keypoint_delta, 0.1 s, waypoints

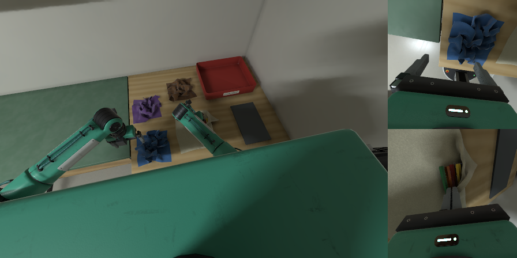R 53 793 435, 54 84 11, 82 -55 18, 2. L -302 672 274, -1 100 0, 98 1 21, 110. Base. Head -12 62. Camera 832, 0 89 46, 100 0 0

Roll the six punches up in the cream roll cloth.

R492504499507497501512490502 L499499500502500500502501500 B500500500
